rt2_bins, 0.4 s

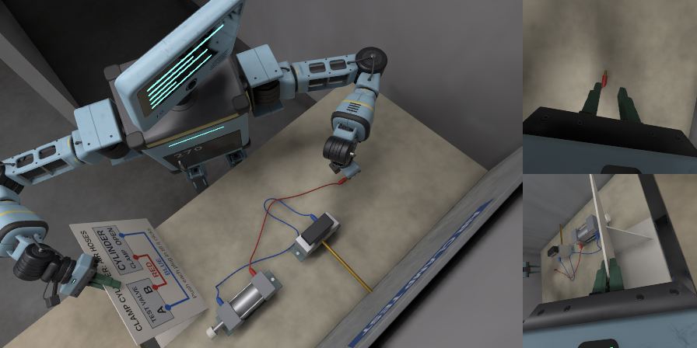R 432 -363 238, 45 58 -68, 29 -82 -50, 3. L 316 436 140, -5 33 -94, 98 18 1, 30. Base. Camera 690 63 1134, -43 8 -90, 35 93 -8

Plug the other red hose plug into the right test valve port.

0 128 128 128 128 128 128 254 127 122 92 128 128 135 185 128 128 128
